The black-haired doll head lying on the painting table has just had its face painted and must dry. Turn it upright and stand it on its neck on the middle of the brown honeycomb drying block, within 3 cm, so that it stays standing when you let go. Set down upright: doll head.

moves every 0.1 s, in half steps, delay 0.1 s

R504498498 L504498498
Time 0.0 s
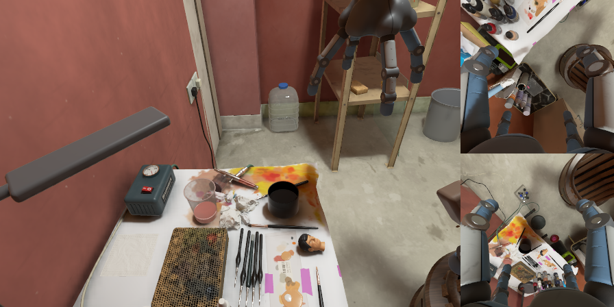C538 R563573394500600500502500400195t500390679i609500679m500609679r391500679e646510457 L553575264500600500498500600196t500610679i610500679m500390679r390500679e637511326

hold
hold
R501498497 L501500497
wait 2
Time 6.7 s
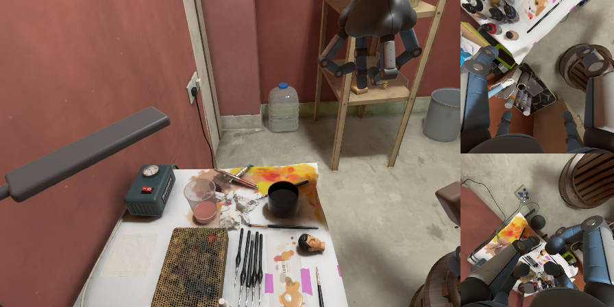C538 R563573394500600500502500400020t500489683i528500635m500529635r466500632e646510457 L553576264500600500498500600196t500610679i610500679m500390679r390500679e637511326

Rt500485503i493500502m500493502
Rt500485503i493500502m500493502
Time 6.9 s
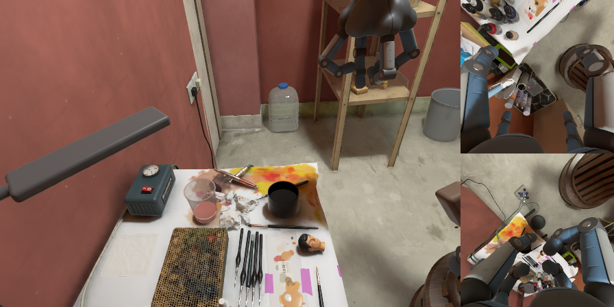C538 R563573394500600500502500400024t500483684i526500636m500526636r466500632e646510457 L553576264500600500498500600196t500610679i610500679m500390679r390500679e637511326

Rt500485502i493500501m500493501
Rt500485501i493500501m500493501
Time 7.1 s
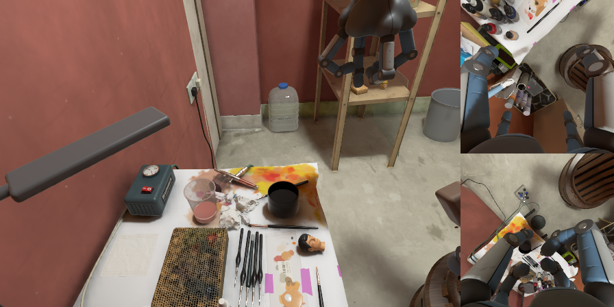C538 R563573394500600500502500400029t500473686i522500637m500522637r466500632e646510457 L553576264500600500498500600196t500610679i610500679m500390679r390500679e637511326

Rt500485501i493500501m500493501
Rt500485500i493500501m500493501
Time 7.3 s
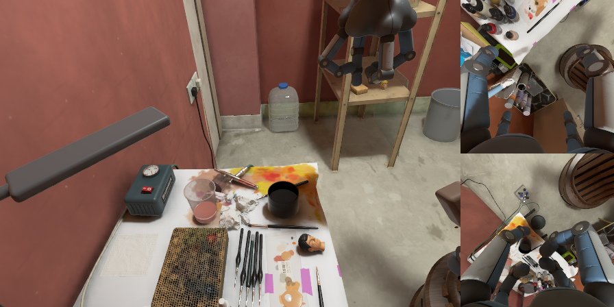C538 R563573394500600500502500400036t500461687i517500638m500517638r466500632e646510457 L553576264500600500498500600196t500610679i610500679m500390679r390500679e637511326

Rt500488499i492500501m500495502
Rt500494499i492500500m500497503
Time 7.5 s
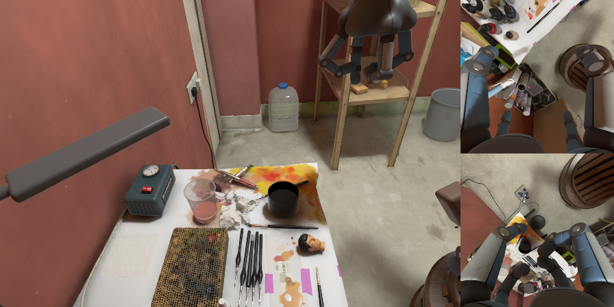C538 R563573394500600500502500400040t500454688i514500640m500514639r466500632e646510457 L553576264500600500498500600196t500610679i610500679m500390679r390500679e637511326

Rt500501498i492501500m501499504
Rt500505497i492501500m502500505
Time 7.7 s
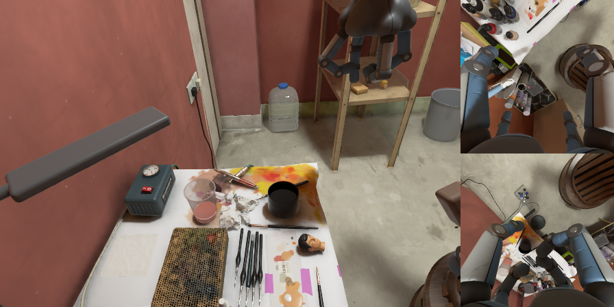C538 R563573394500600500502500400045t500448687i511499643m498512642r466500632e646510457 L553576264500600500498500600196t500610679i610500679m500390679r390500679e637511326

Rt500506497i492501500m503500505
Rt500506497i492501497m503500505
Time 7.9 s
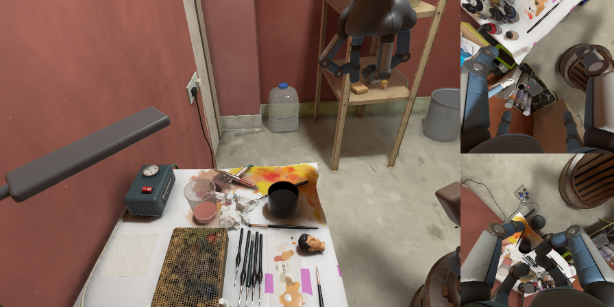C538 R563573394500600500502500400041t500452685i509499646m497513645r466500632e646510457 L553576264500600500498500600196t500610679i610500679m500390679r390500679e637511326

R504496496t500507497i491501495m503500505
Rt500507496i491501493m503501505
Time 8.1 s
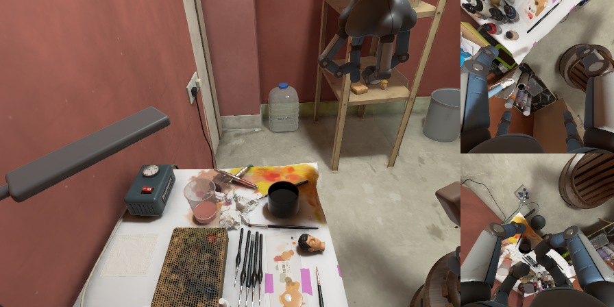C538 R563573394500600500502500400038t500456683i505499646m498514649r466500632e646510457 L553576264500600500498500600196t500610679i610500679m500390679r390500679e637511326

Rt500507496i491501493m501501505
Rt500506496i492501493m501501505
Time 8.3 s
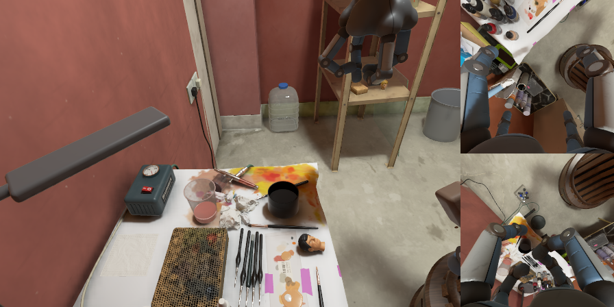C538 R563573394500600500502500400035t500461680i500499642m500515652r466500632e646510457 L553576264500600500498500600196t500610679i610500679m500390679r390500679e637511326

Ri492500493m500502505
Ri492500493m500502505
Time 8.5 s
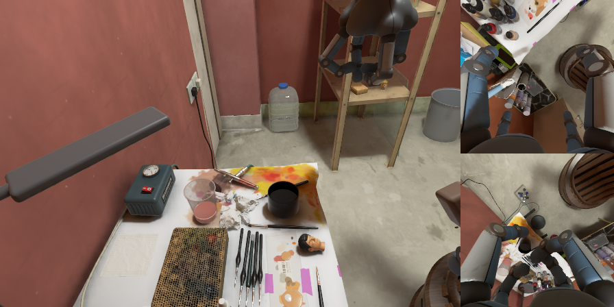C538 R563573394500600500502500400032t500464678i496500638m500516655r466500632e646510457 L553576264500600500498500600196t500610679i610500679m500390679r390500679e637511326

Ri492500493m500503505
R493498490499502498500i493500492m500503505
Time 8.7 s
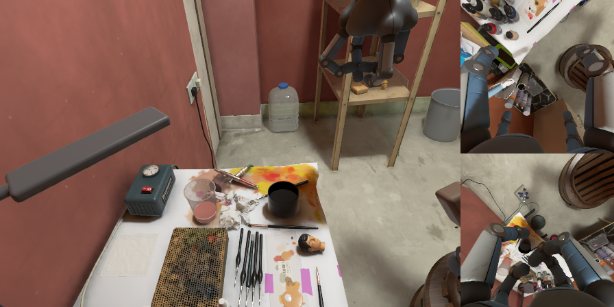C538 R563573394500600500502500400032t500466677i491500634m500517658r466500632e646510457 L553576264500600500498500600196t500610679i610500679m500390679r390500679e637511326

R479498477496506496500t500499500i493500492m500503505
R461498457494510492500i493500491m500503505
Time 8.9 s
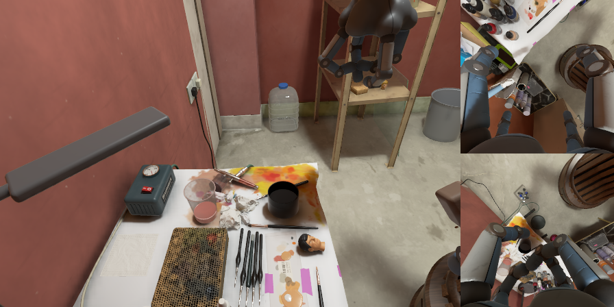C538 R563573393501600499502499400033t500466677i487500630m500519661r466500632e645510456 L553576264500600500498500600196t500610679i610500679m500390679r390500679e637511326

R447496439492514488500i493500492m500503505
R441494431490516485500i494500491m500503505
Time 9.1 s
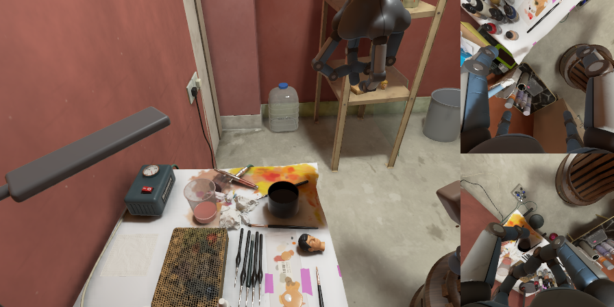C538 R559573389504600497498497400036t500465677i483500626m500521664r465500633e640509453 L553575264500600500498500600196t500610679i610500679m500390679r390500679e637511326

R440492429488516486500i494500492m500504505
R440492429489516488500i495500493m500504505
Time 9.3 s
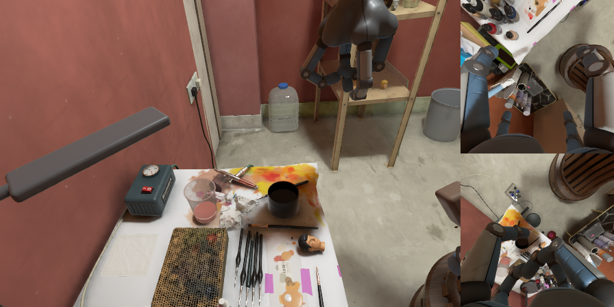C538 R552572382510599493491494401038t500465677i479500620m500523668r465500633e631508446 L553576264500600500498500600196t500610679i610500679m500390679r390500679e637511326

R441492431489516488500m500505504
R441490431491516487500m500505504
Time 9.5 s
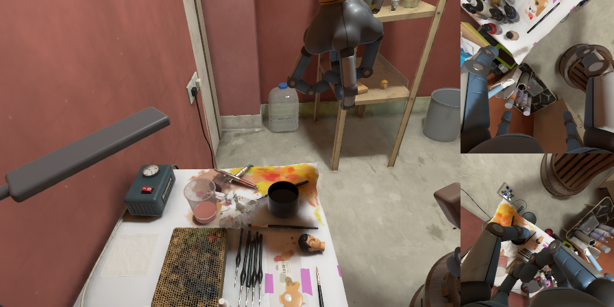C538 R545572374515598488485491402041t500465677i476500616m500525671r465500633e622506440 L553576263500600500498500600196t500610679i610500679m500390679r390500679e637511326

R441492431491516487500m500505504e419454433
R441492431491516487500m500504504
